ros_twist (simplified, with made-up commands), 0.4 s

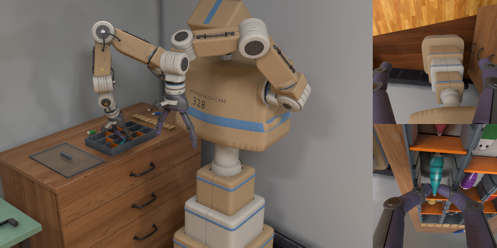R 130 -461 41, -40 -1 -92, 3 -100 0, 5, tips 0 -11 147, 0 11 147. L 401 82 294, 0 0 -100, 0 -100 0, 126, tips 0 75 146, 0 -74 147. Base. Camera 1351 921 856, -71 -59 -38, -64 77 0

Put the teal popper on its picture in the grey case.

right_twist: {linear: {x: 0.000, y: 0.000, z: 0.000}, angular: {x: 0.00, y: 0.00, z: 0.00}}
right_gripper: {position: 0.013}
right_thumb: {thumb_x: 0.000, thumb_y: -0.021, thumb_z: 0.004}
right_index: {index_x: 0.000, index_y: 0.026, index_z: 0.004}
left_twist: {linear: {x: 0.000, y: 0.000, z: 0.000}, angular: {x: 0.00, y: 0.00, z: 0.00}}
left_gripper: {position: 0.126}
left_thumb: {thumb_x: 0.000, thumb_y: 0.000, thumb_z: 0.000}
left_index: {index_x: 0.000, index_y: 0.000, index_z: 0.000}
cmd_vel: {linear: {x: 0.000, y: 0.000}, angular: {z: 0.000}}
